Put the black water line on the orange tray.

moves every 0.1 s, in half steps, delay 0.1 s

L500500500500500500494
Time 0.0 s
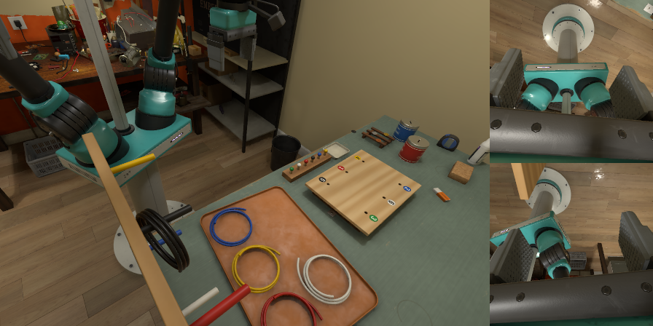C542 R419529318501600500436500423094 L494552398500600500436500423094

L498508487495500504500
L492522468484500512487
L491536451477498517500
L488540443473498519494
L487540440471500523500
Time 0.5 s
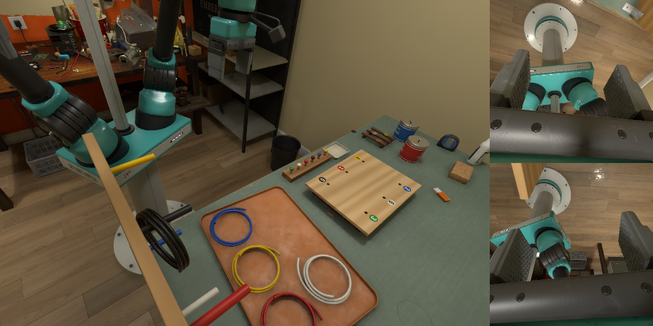C542 R419529318501600500436500423094 L492558390491599488437485424077

L487540440469500524493
L488542439471498523500
L487540440472498521494
L488542439469498522500
L489538441469498522493
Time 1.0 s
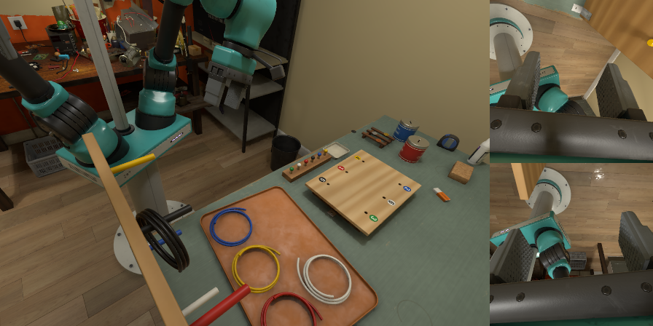C542 R419529318501600500436500423094 L489569374471588463444453432062

L489540441471500523500
L489540441471500523494
L487540440469498522500
L489538441469498522493
L489540441469500522500
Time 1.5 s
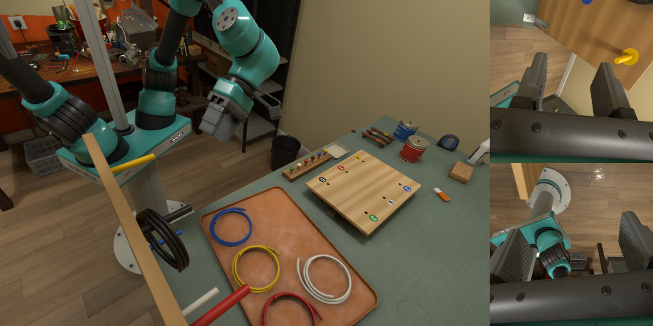C542 R419529318501600500436500423094 L485579358455567441458426448044

L488540443471500523500
L488540443471498523500
L488540443469498524500
L487540445469500524500
L489542446471500523500
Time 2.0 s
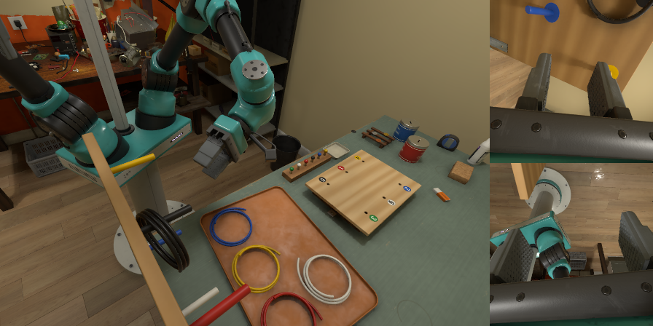C542 R419529318501600500436500423094 L482590342444538426476408470042

L487540445471498523500
L486540447469498522500
L487538454470500520500
L487534461476500519500
L494524474483498514500
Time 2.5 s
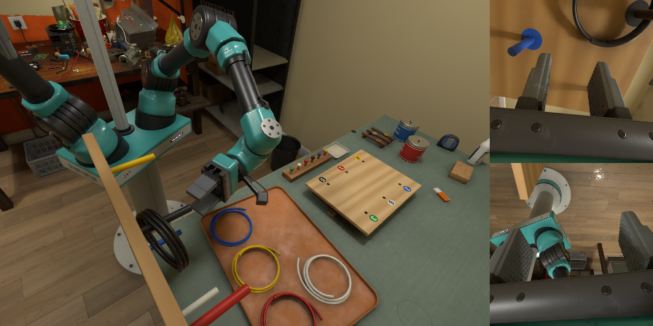C542 R419529318501600500436500423094 L478600328440506420496400495042

L497510489
hold
hold
L500500496
L497498476500502500500
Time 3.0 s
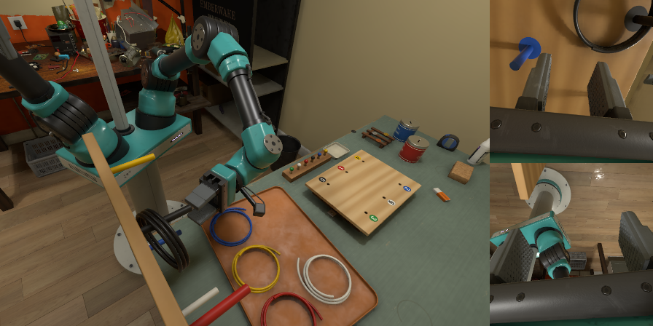C542 R419529318501600500436500423094 L478602326440500420500400500042

L493496450
L489494430503502499500
L486494419504502497500
L478496424502502497500
L470500435501502498500
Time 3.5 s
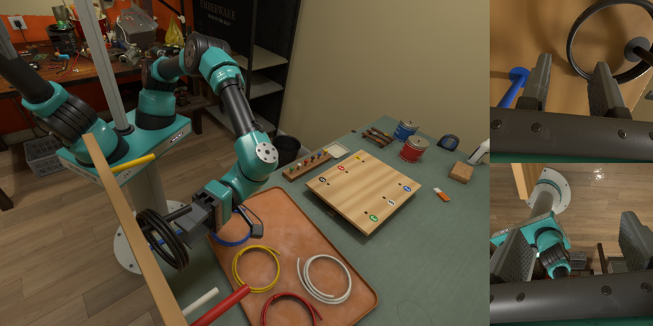C542 R419529318501600500436500423094 L475601310438502421499400498042

L470500451
L476502466
L488500484
hold
L500498500
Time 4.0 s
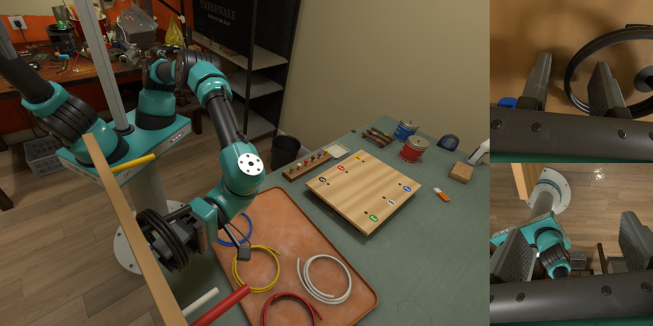C542 R419529318501600500436500423094 L469601300438503422498400498042

L500500500500500500460
L500500500500500500460
L500500500500500500460
hold
hold
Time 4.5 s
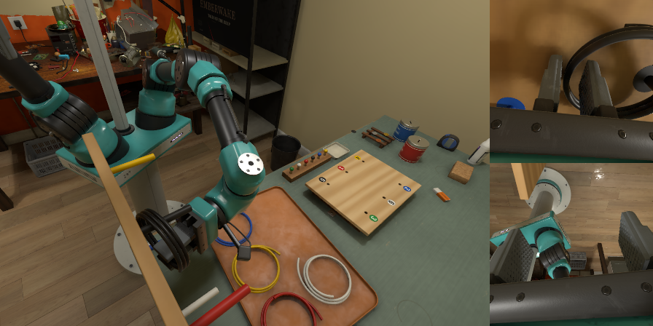C542 R419529318501600500436500423094 L469601300438503422498400498018

hold
hold
hold
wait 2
L510478506
L524460518
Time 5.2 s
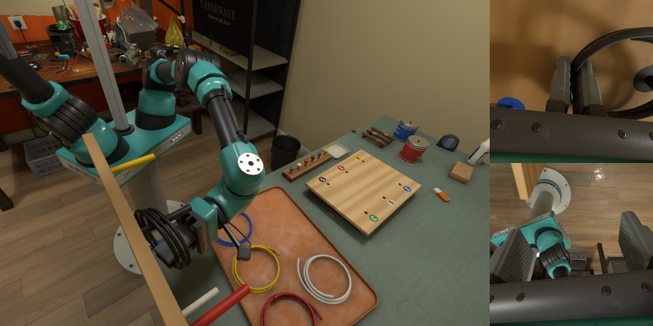C542 R419529318501600500436500423094 L469601300438503422498400498008

L549466536
L568484551
L581496564504500497500
L579506564508500493500
L572516560518500487500
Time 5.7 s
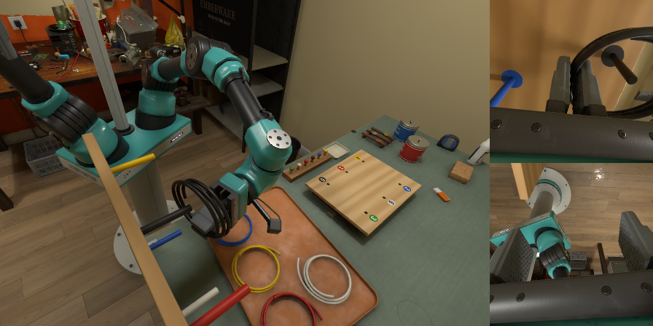C542 R419529318501600500436501423094 L485595313438505422497400496008

L561522555527500481500
L554530551529500477500
L551536551530500475500
L549540552531500476500
L549538552531500476500
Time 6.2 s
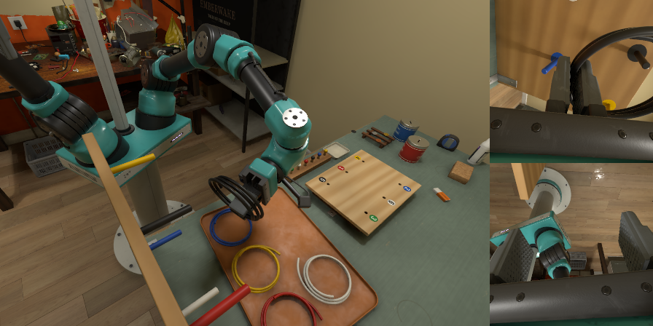C542 R419529318501600500436501423094 L501603327442535426478406473008

L550540553531500476500
L550538555530500475500
L550536555530500475500
L549538552531500478500
L549540552531500478500
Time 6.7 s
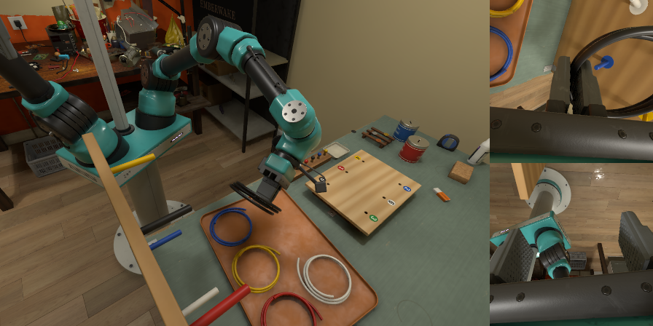C542 R419529318501600500436501423094 L516613342453565440459424449008

L549540552530500475500
L549542552530500475500
L549546552531500476500
L545548550531500476500
L544552548531500476500
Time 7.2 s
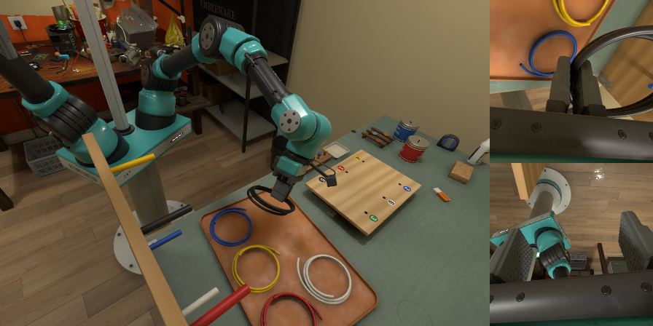C542 R419529318501600500436501423094 L529625357470587462446451431008

L542556544529500477500
L535562540529500477500
L530568533530500475500
L522572526529502477500
L520576522525502480500
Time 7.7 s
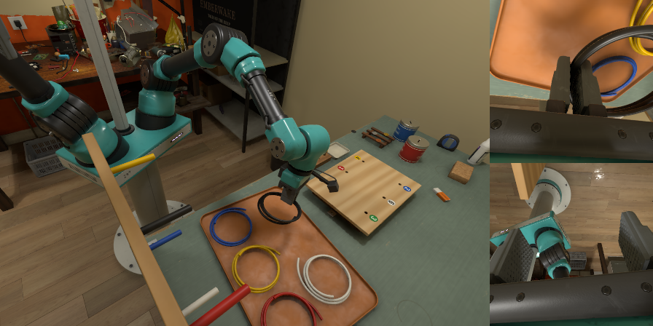C542 R419529318501600500436500423094 L540641368490599487439484423008

L515574518520500484500
L509566512513500489500
L504556505505500496500
L503544502
L500530500
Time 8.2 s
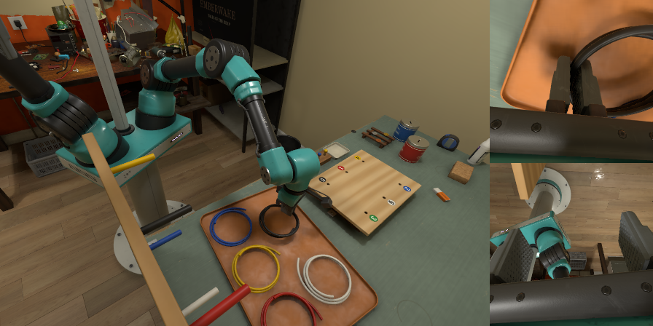C542 R419529318501600500436500423094 L543658371500600500438500422008

L498514499
hold
L500500500
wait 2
L500504500
L500506500500500500516
hold
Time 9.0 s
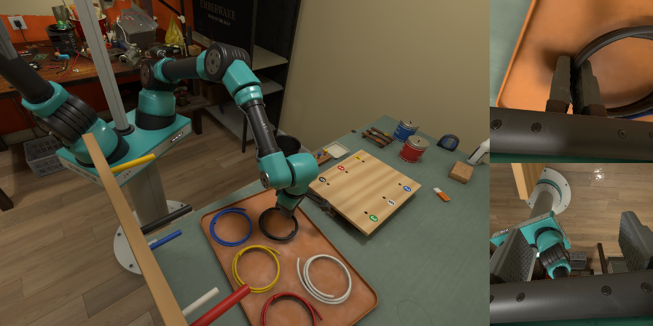C542 R419529318501600500436500423094 L543661371500600500438500422008

hold
hold
L500498500
L500478500
L500454500
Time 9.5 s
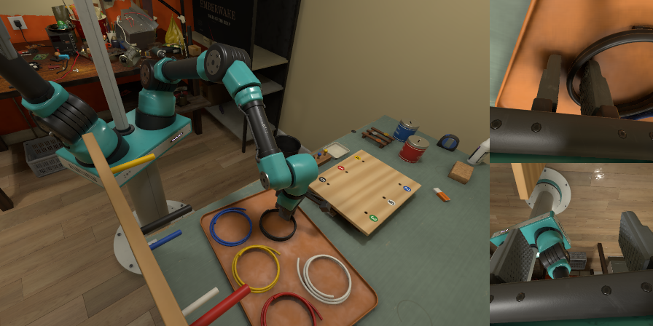C542 R419529318501600500436500423094 L543662371500600500438500422024

L500430504
L500416509
L498410515
L498414520
L498428520
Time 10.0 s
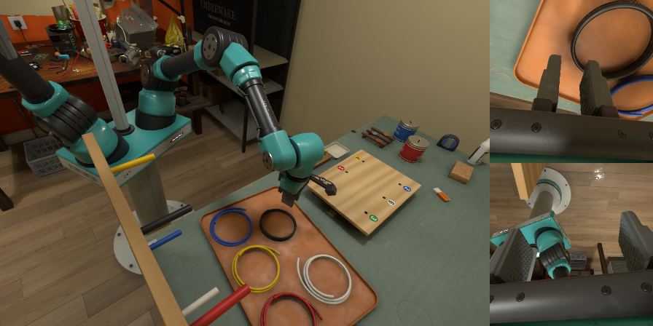C542 R419529318501600500436501423094 L543643373500600500438500422024

L500442516
L500468509
hold
hold
hold
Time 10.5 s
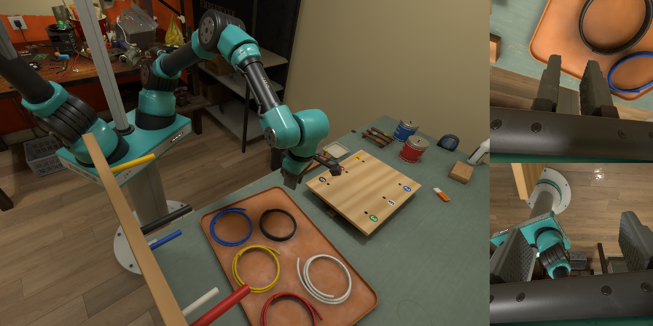C542 R419529318501600500436501423094 L542631377500600500438500422024

hold
hold
hold
hold
hold
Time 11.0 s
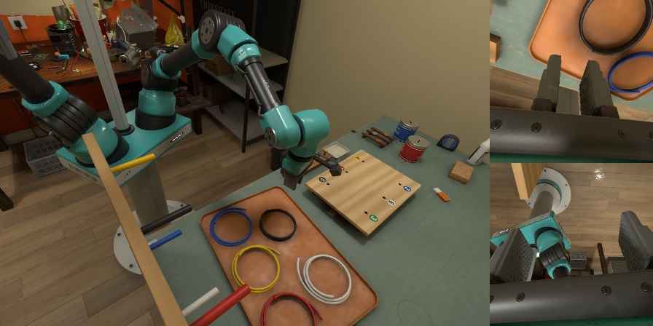C542 R419529318501600500436500423094 L542631377500600500438500422024

hold
hold
hold
hold
hold
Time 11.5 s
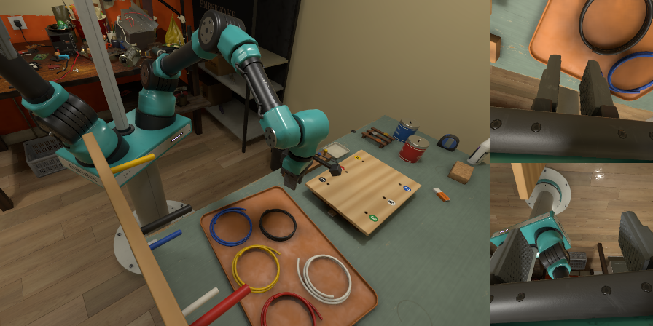C542 R419529318501600500436500423094 L542631377500600500438500422024

done
